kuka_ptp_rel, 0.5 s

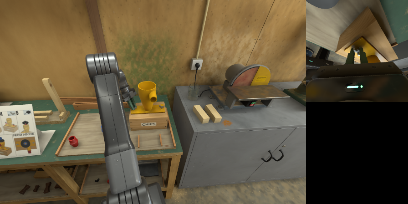R joints -2 55 61 -15 84 147, 626 -102 149, -32 -27 -91, 64 -77 1, 15. Torso joints 494. Base. Camera -84 -25 729, 76 -23 -61, -29 -96 0

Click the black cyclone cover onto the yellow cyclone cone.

PTP_REL {A1 -0.06, A2 -0.08, A3 0.15, A4 -0.08, A5 -0.13, A6 0.15}
GRIP(71.3)
